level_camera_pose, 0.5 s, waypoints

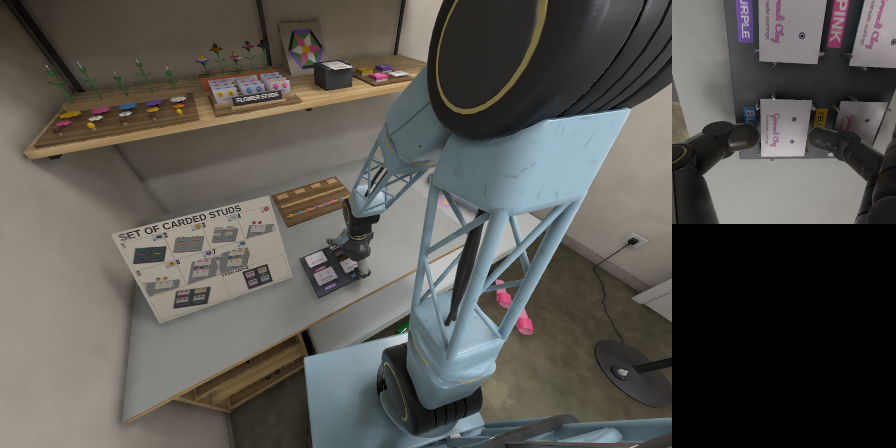R 56 687 456, -4 100 6, -47 -7 88, 48, tips 0 -37 158, 30 122 159, 0 35 160, -30 122 159. Base. Camera 1496, 0 72 69, 100 0 0
R514672364496600506453493588048t500500500i500500500m500500500r500500500 B500500500

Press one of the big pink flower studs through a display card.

R514668365496600506453493588045t500503500i500502498m500497500r500504496
